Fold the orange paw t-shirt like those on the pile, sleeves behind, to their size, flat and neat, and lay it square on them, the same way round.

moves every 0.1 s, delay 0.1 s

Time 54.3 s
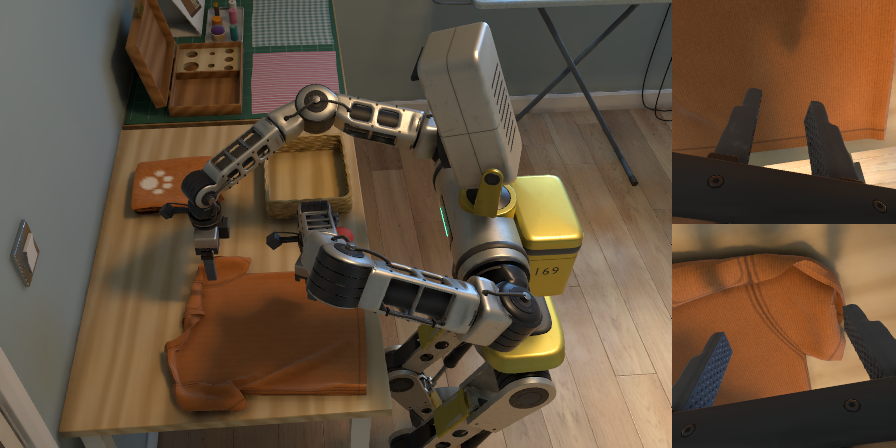C546 R431801511500600500494500600088e488726551 L490797490500600500535500594035e501708427

R499503494 L522507523500505499500
R499504494500500500504 L519507522500505500500
R499504494 L517508520500505500500
R499503495 L515508518501504500500
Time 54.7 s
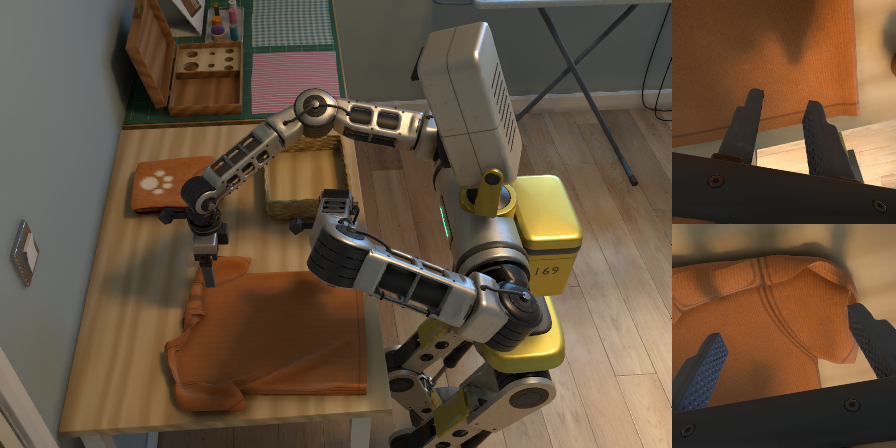C546 R431803509500600500495500600095e487728549 L500799500500600499542500591032e501710437

R499503496 L513509516501504500500
R500503497 L510511514500504500500
R500504497 L507516512
R499504498 L506521510500502500500
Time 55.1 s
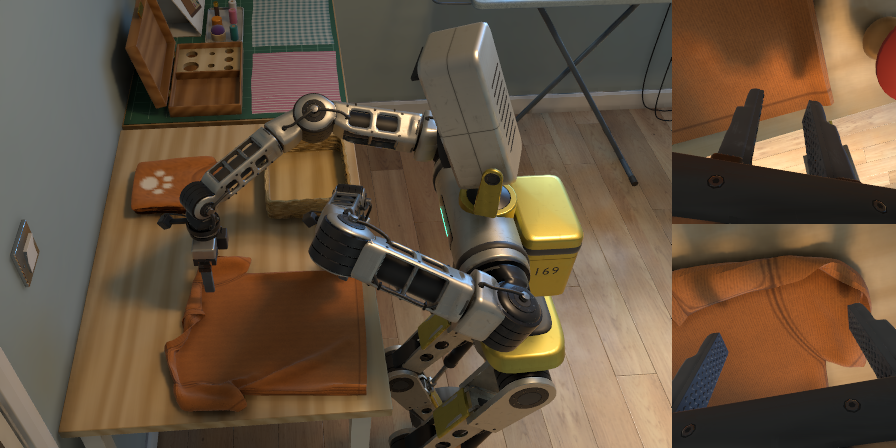C546 R430804507500600500494500600095e487729547 L506804508500600500548500588032e501713445

R499504498 L505521509e496522510
R500503498500501500500 L504518507500501500500e494525504
L502511504e496516500
Le499505500
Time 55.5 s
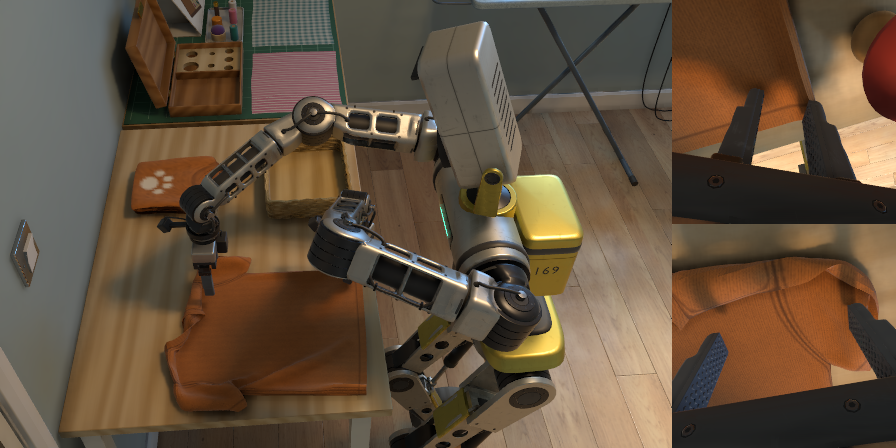C546 R430806506500600500495500600095e487730546 L508812512500600500550500587032e500721450

hold
hold
hold
L500501500
L500505500
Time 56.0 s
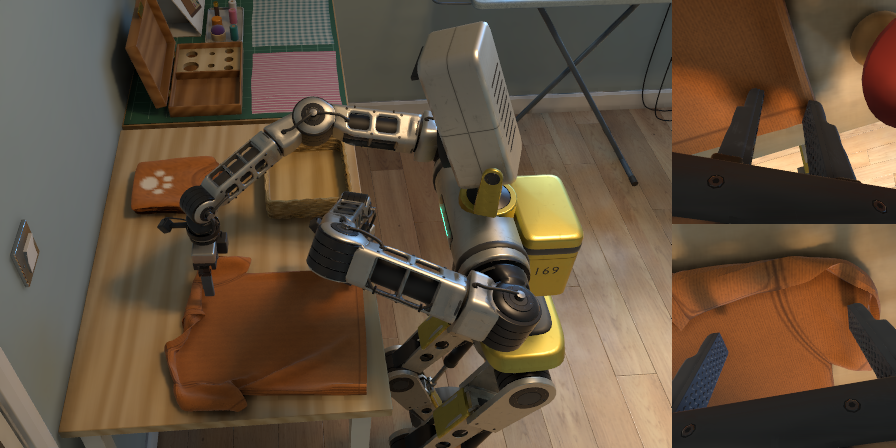C546 R430806506500600500495500600095e487730546 L508813512500600500550500587032e500723450

L500508500
L500506500
L500505500
L500504500
hold
L500503500
hold
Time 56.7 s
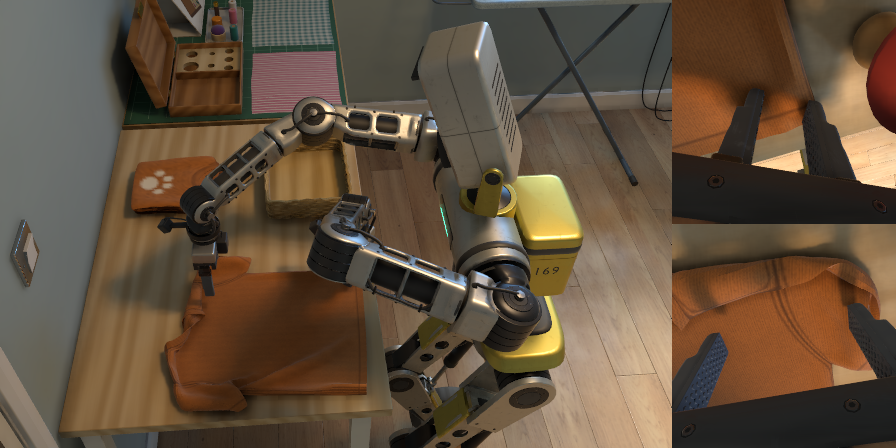C546 R430806506500600500495500600095e487730546 L508815512500600500550500587032e499724450

hold
L500502500500501500493
L500502499
L499503498500500500490
L498502497
L498502496500500500496
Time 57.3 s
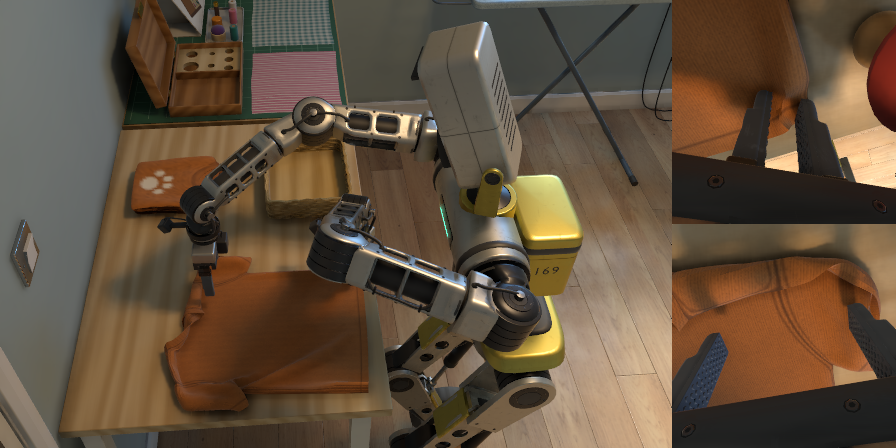C546 R430806506500600500495500600095e487730546 L508815512500600500550500586020e499724450

L498503496
L498503497500500500494
L498503496
L498503496500500500495
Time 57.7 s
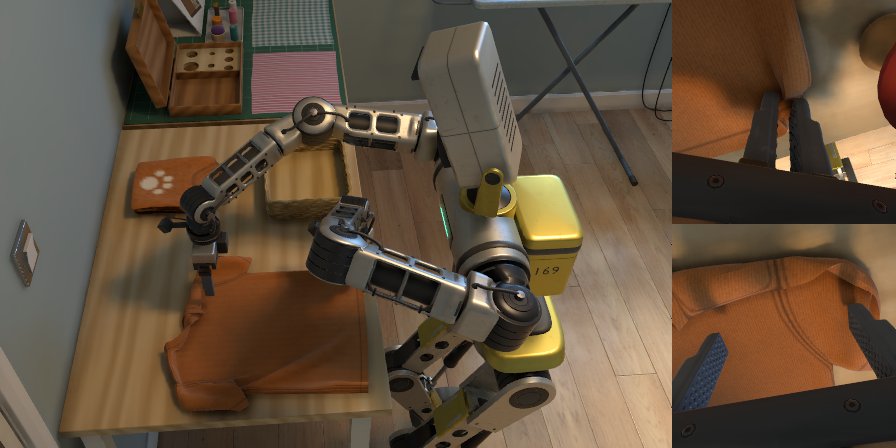C546 R430806506500600500495500600095e487730546 L508815511500600500550500586010e499723449

L497503496499500500495
L497503496
L498503496
hold
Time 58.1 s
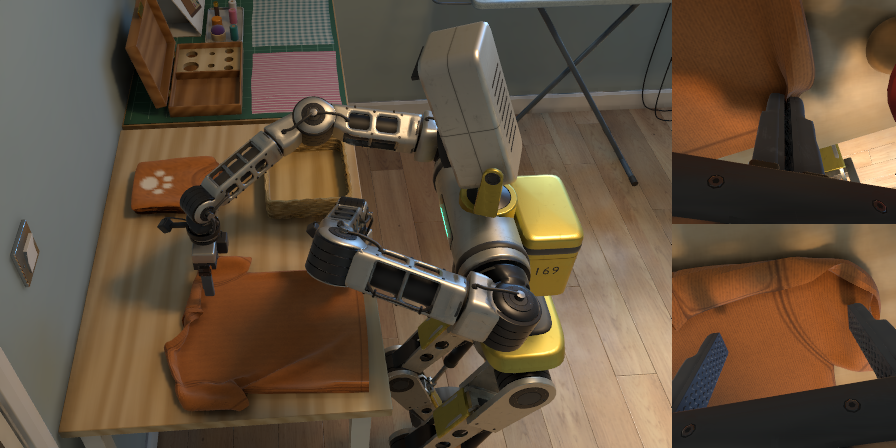C546 R430806506500600500495500600095e487730546 L507815510501600500550500586003e499723448

hold
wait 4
R500503499500499500503
R500506499500499500507
R500510498
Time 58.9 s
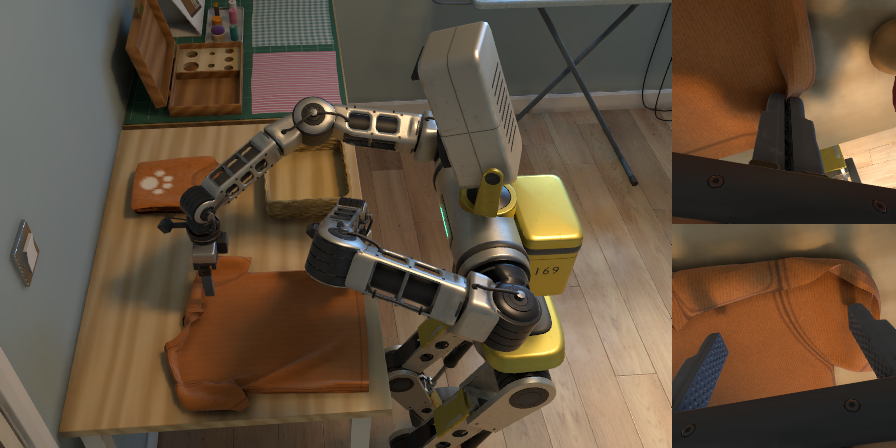C546 R430806506500600500495500600095e487730546 L507815509501600500550500586003e499723447

R501512498500500500503
R502513498
R501513498500499500503
R500511498
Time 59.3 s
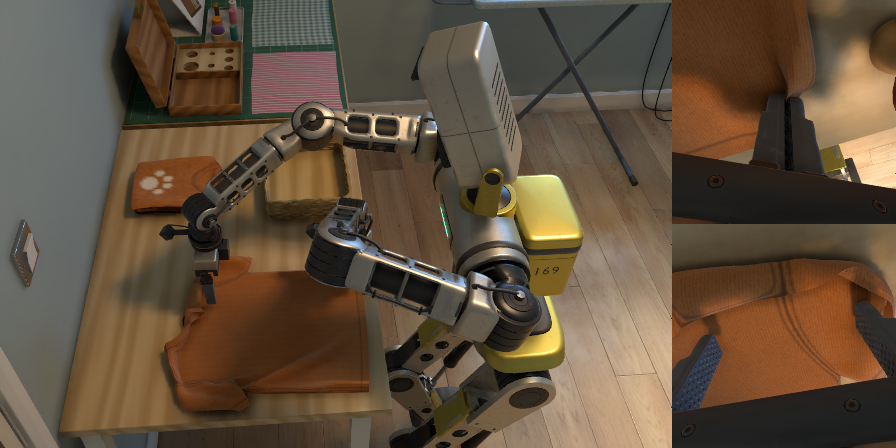C546 R431811505500600500494500600105e486733545 L507815509501600500550500586003e499723447

R500507499
R497503500
R493501501500501502500
R492501502
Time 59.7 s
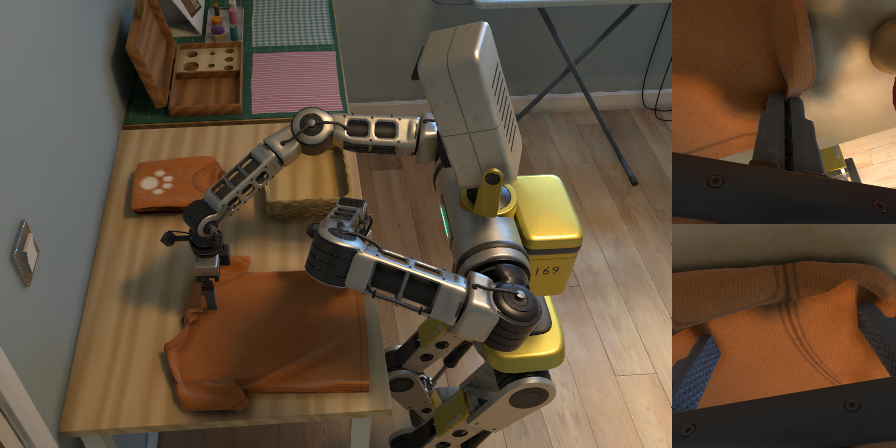C546 R431814504500600500494500600108e486735544 L507815509501600500550500586003e499723447

R492500502500501502500
R492500501500501502500
R491500501500501503500
R491501501499501503500
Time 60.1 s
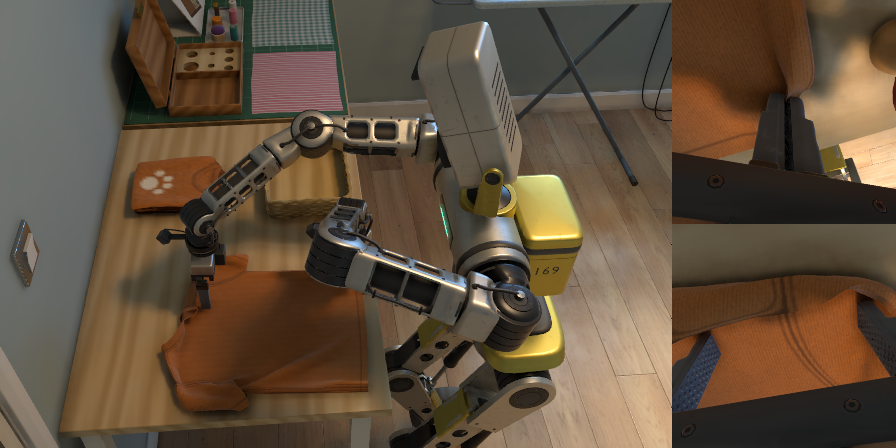C546 R427814505496600500495500600108e486736543 L507815509501600500550500586003e499723447

R491500502499501503500
R491500502500501503500
R491500502500501504500
R491500502500501505500
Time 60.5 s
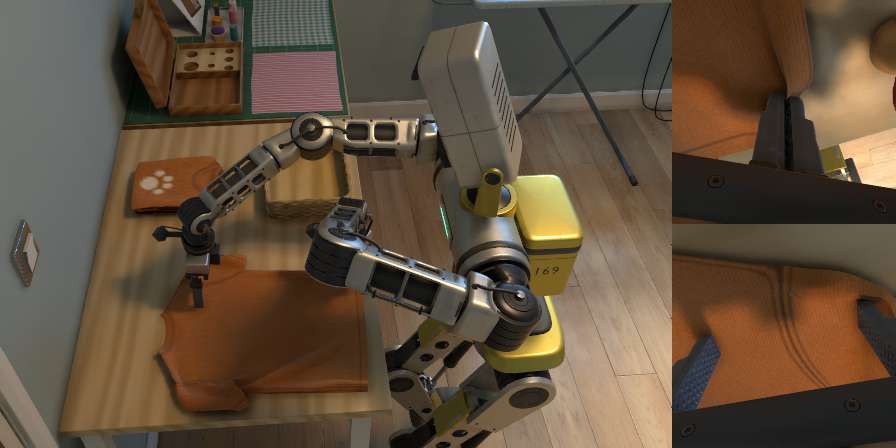C546 R423814506492600499497501600108e486737542 L507815509501600500550500586003e499723447

R490499502499501505500
R491499502499500504500
R491500502500500504500
R491500502500501505500
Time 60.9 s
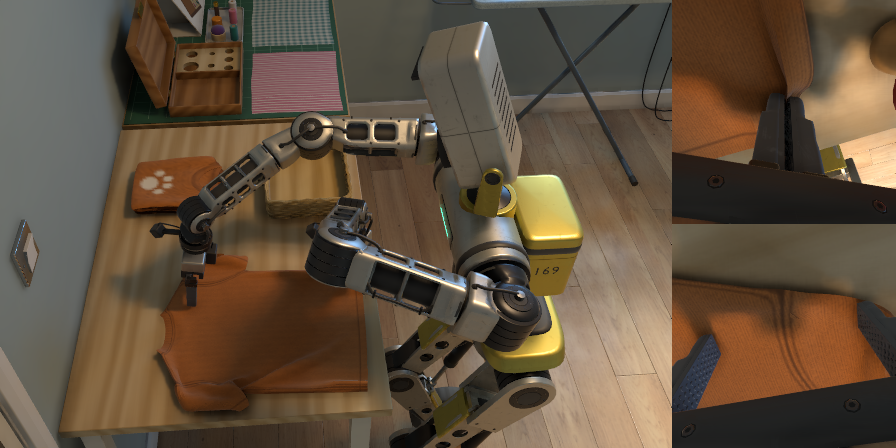C546 R419814506485599498498501600108e486736543 L507815509501600500550500586003e499723447

R491500501499501505500
R490499502499501505500
R491500502500500504500
R491500502500500504500
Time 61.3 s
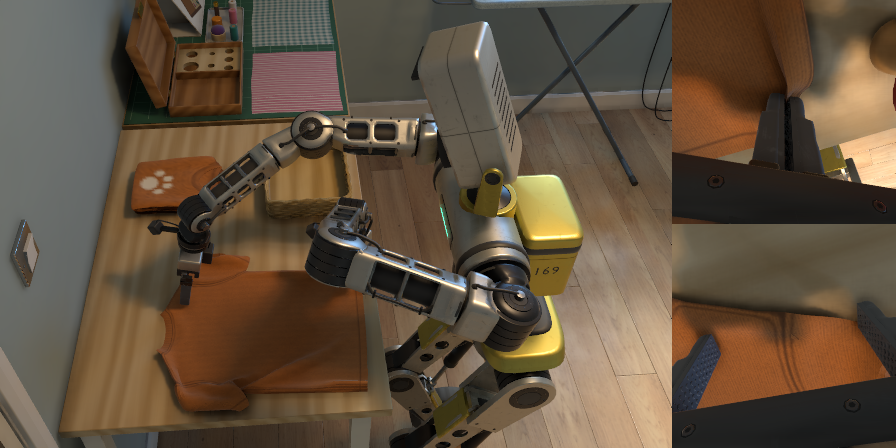C546 R415814507478598498499502600108e486736543 L507815509501600500550500586003e499723447

R491499502499501505500
R490499502499501505500
R491498502500500504500
R492493501500500504500
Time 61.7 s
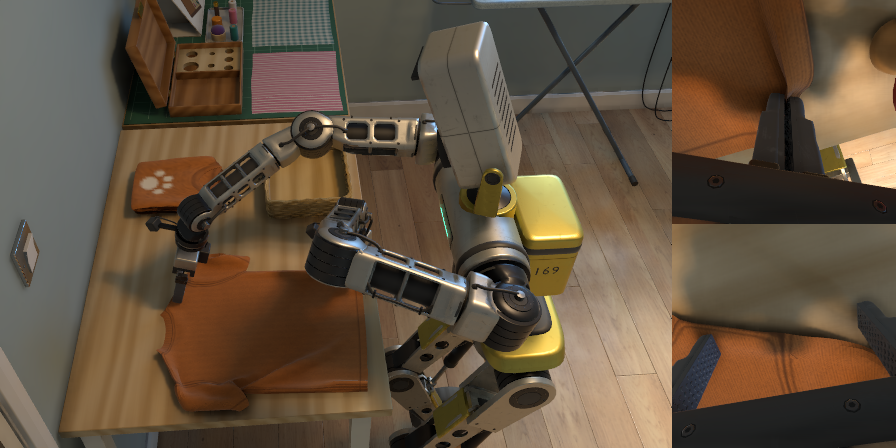C546 R411813508471596497500503600108e486737544 L507815509501600500550500586003e499723447

R492487502500501505500
R493485502499500505500
R494485502499500504492
R497486504
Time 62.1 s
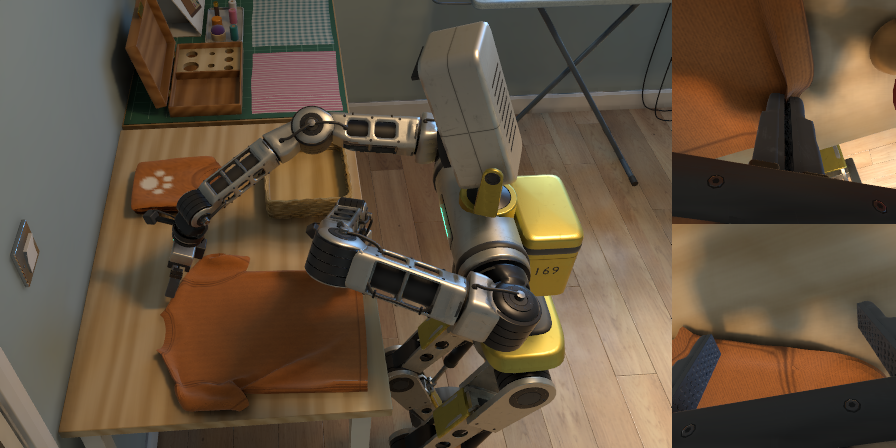C546 R408809509465594497500503600108e486734545 L507815509501600500550500586003e499723447

R501487505500500500490
R504482508501500498500e502485506
R505479510501500498490
R504481508500500498500
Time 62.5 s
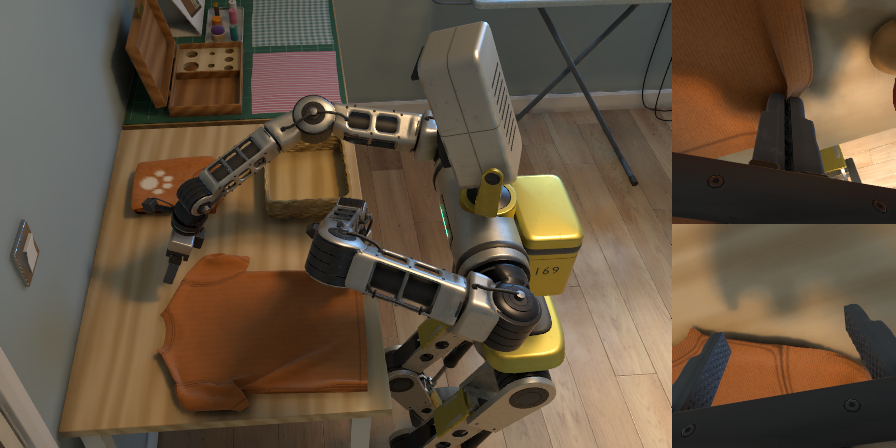C546 R408802511464593497500503600090e487729548 L507815509501600500550500586003e499723447

R504487507
R502493503
hold
hold
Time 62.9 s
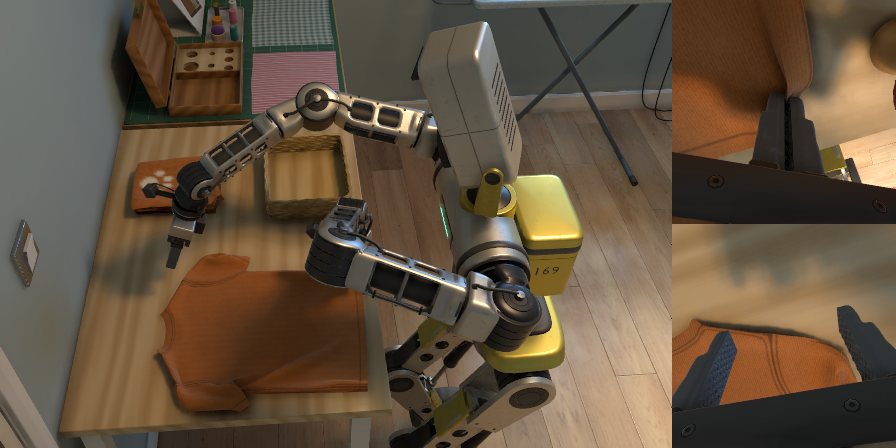C546 R410795514466594497500503600080e488724551 L507815509501600500550500586003e499723447

hold
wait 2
R503501503500498498496
R507502506501497496490
R510504509501497496500
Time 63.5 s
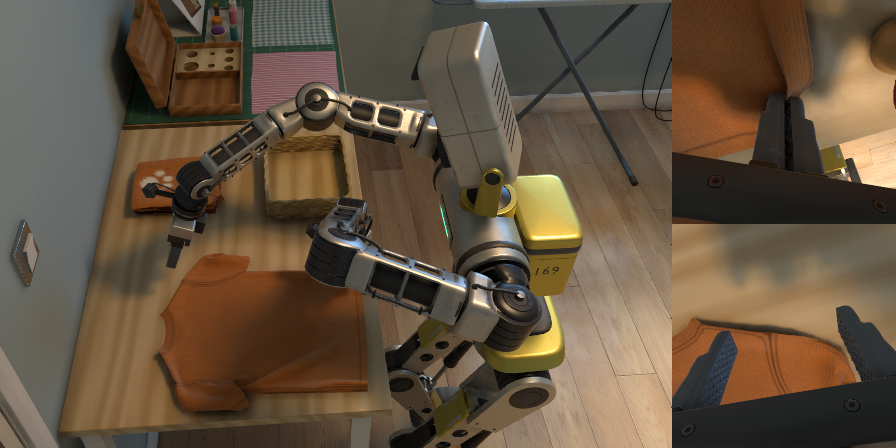C546 R410795514467594497499503600076e488725552 L507815509501600500550500586003e499723447

R511504509501496495493
R513505511502495494500
R514506511502495493492
R514507513502494493500
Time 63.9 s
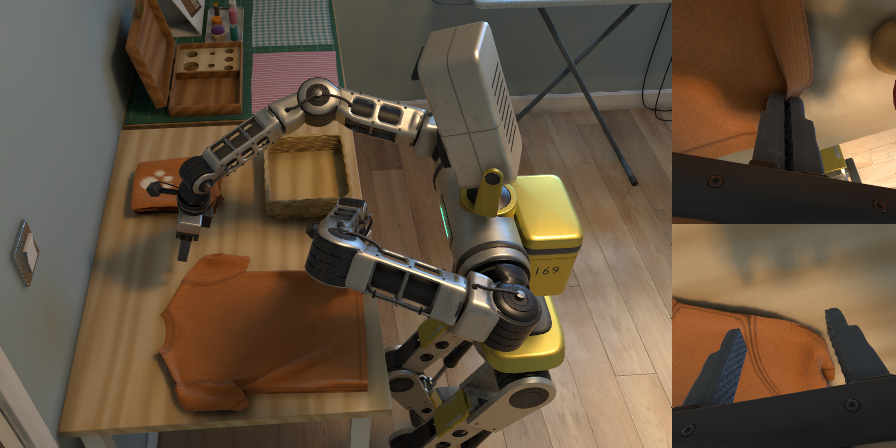C546 R415797519474597497493501600063e489724556 L507815509501600500550500586003e499723447

R514507513502494493493
R515508512502494493500
R515509512502494493494
R514509512501495493500
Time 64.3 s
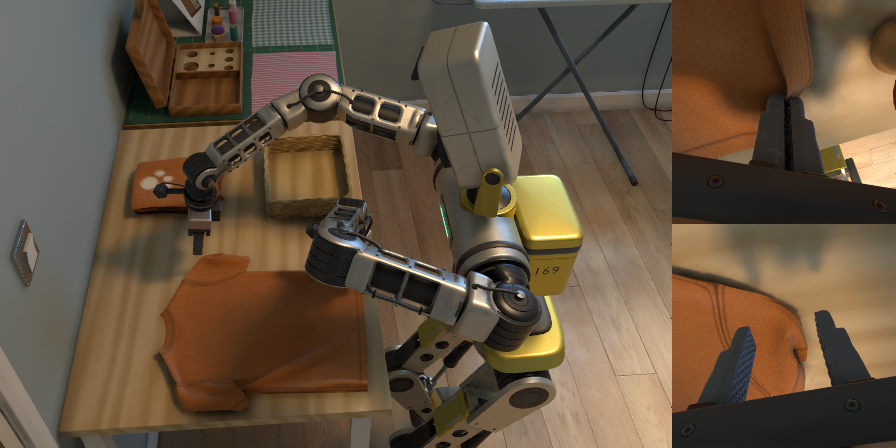C546 R422800524485599499484499599048e490725560 L507815509501600500550500586003e499723447

R513509511501495493496
R511509509501495494500
R510509508501495494496
R509508508500496495500
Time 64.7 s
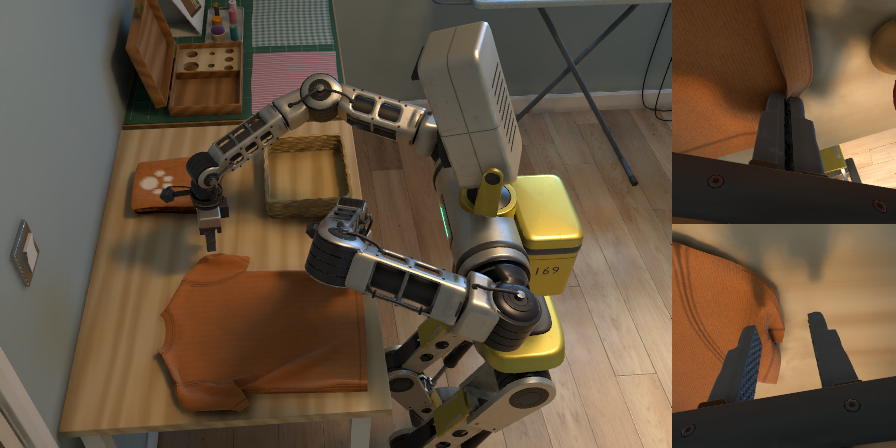C546 R427804529494600500476499597038e490727563 L507815509501600500550500586003e499723447

R507506506500497496500
R504503503
hold
hold
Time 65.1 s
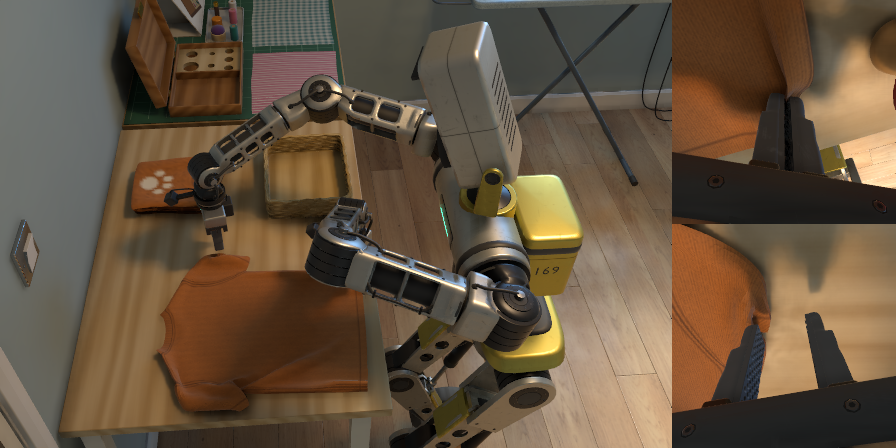C546 R430807532500600500471500596034e491729564 L507815509501600500550500586003e499723447

hold
R499503500500501500500
R499506500500502500500
R499509501500504500500
R498511502501506500500
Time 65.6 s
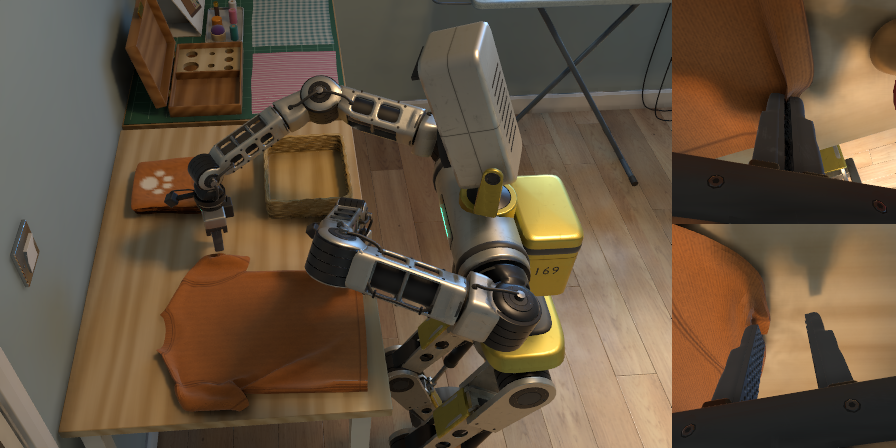C546 R430808532500600500473500596034e490729564 L507815509501600500550500586003e499723447

R498513501501506500500
R498513501500506500500
R499510502500505500500
R499507501500503500500
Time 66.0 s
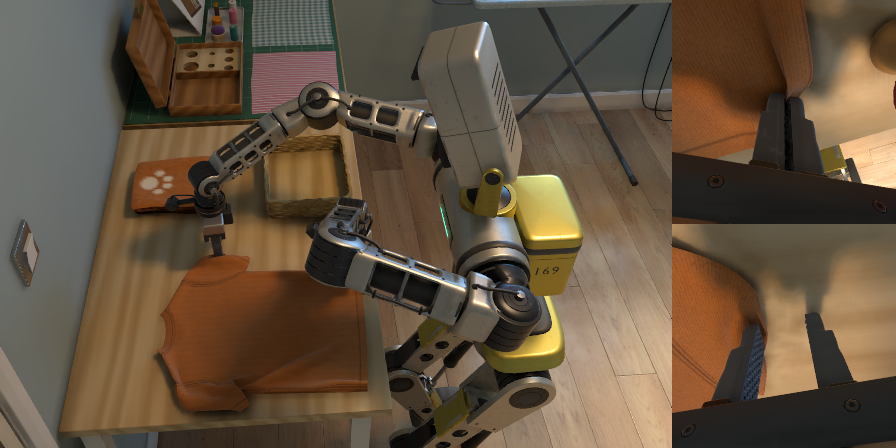C546 R430813532500600500482500598034e490732562 L507815509501600500550500586003e499723447

R498503501500500500500
R498501502500497500500
R497501503500493500500
R495501505500490500500
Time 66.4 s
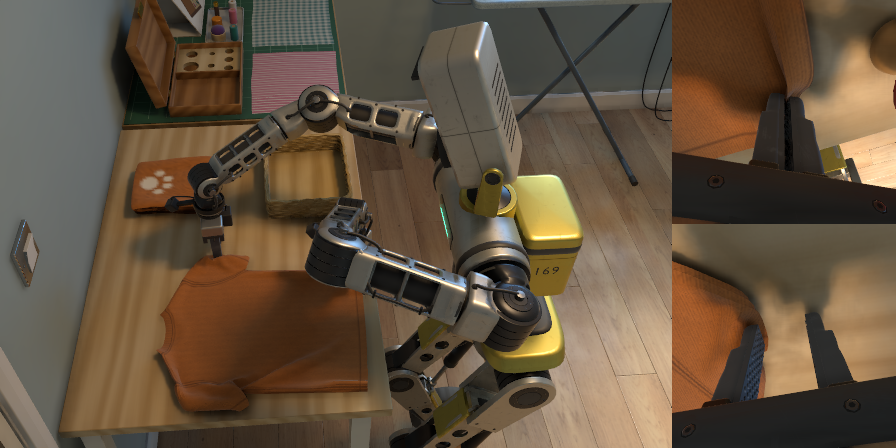C546 R429815533500600500482500598034e489734562 L507815509501600500550500586003e499723447

R494501506500487500500
R493501506500486500500
R492501506500486500500
R493501507500486501500
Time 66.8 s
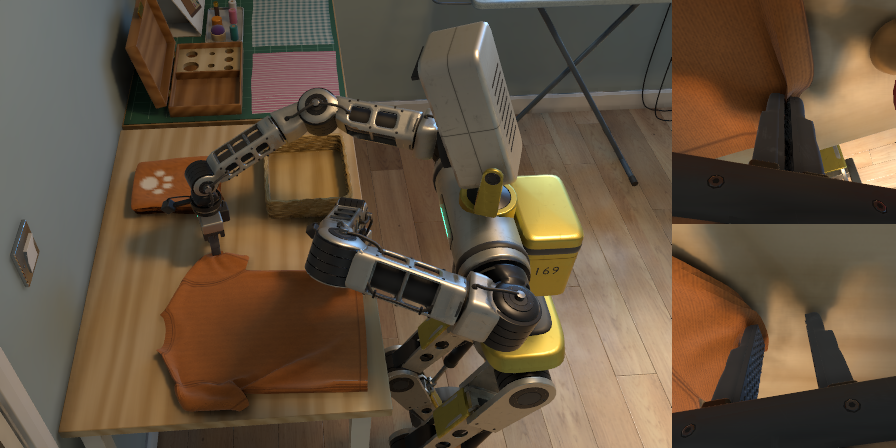C546 R427815535500600500464500593034e489736561 L507815509500600500550500586003e499723447

R494500507500487501500
R494500506501489500500
R495501503501492500500
R497500502500495500500
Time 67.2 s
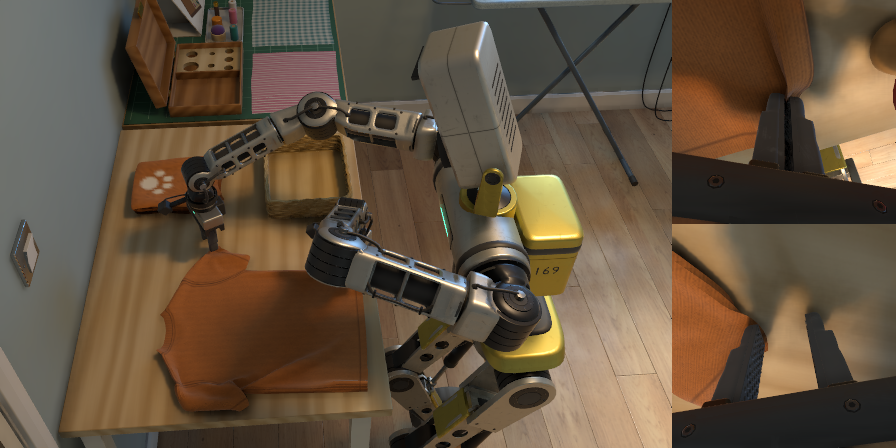C546 R424815538500600500447500585034e489737560 L507815509500600500550500586003e499723447

R498496502
R500493500
R502493498500504500500
R504496497500508500500
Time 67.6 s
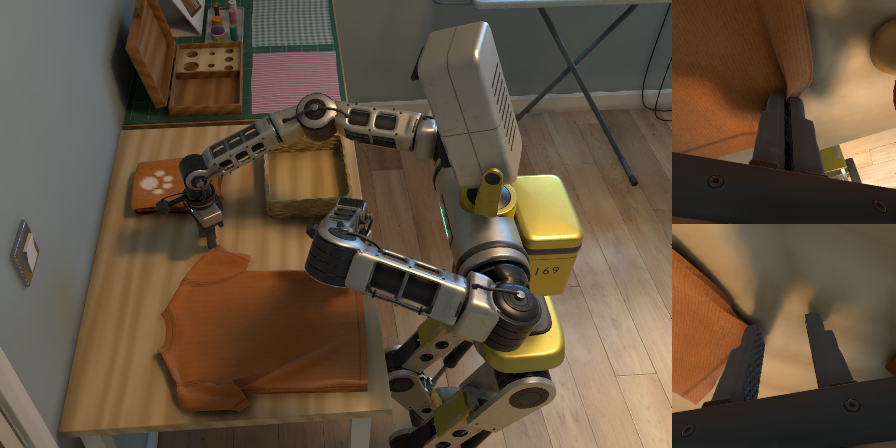C546 R423813538500600500443500582034e489737560 L507815509501600500550500586003e499723447

R505496495500512500500
R507495493500515500500e502488503
R507495494500513500500
R505496496500509500500
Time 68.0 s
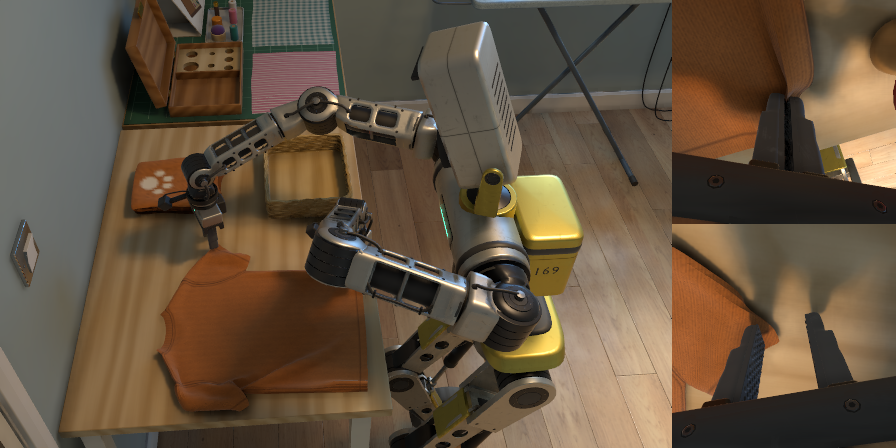C546 R426811536500600500458500591034e489734561 L507815509501600500550500586003e499723447

R502498498500505500500
hold
hold
R502501496500501499500
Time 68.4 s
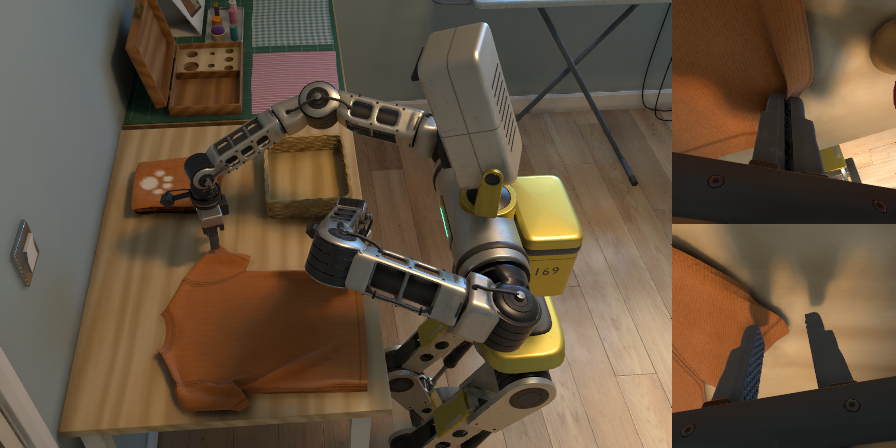C546 R427810535500600500466499594034e490732562 L507815509501600500550500586003e499723447

R504501492500503499500
R506502490500504500500
R506502491500504500500
R505503493499503500500
